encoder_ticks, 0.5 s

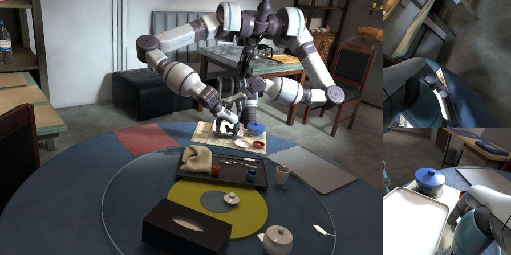R joints 69 68 -74 113 101 -49 -39, 496 -234 42, -24 8 -97, 31 95 0, 35, tips 21 20 153, 21 96 154, 8 54 93. L joints 67 26 -89 129 40 -61 -14, 321 -173 43, 24 -9 -97, 34 94 0, 35, tips 23 -20 153, 21 -96 155, 8 -54 93. Torso joints 484. Base. Camera 1977 -734 794, -88 19 -43, 16 98 9
2828,2826,1212,3330,3202,1487,1603,35,21,20,153,21,96,154,8,54,93,2808,2338,1034,3518,2501,1352,1885,35,23,-20,153,21,-96,155,8,-54,93,484,0,0,2048

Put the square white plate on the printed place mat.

2815,2822,1207,3328,3196,1502,1607,32,31,22,153,22,96,155,8,54,93,2811,2343,1023,3504,2496,1380,1872,36,13,-20,152,19,-99,155,8,-54,94,484,0,0,2048
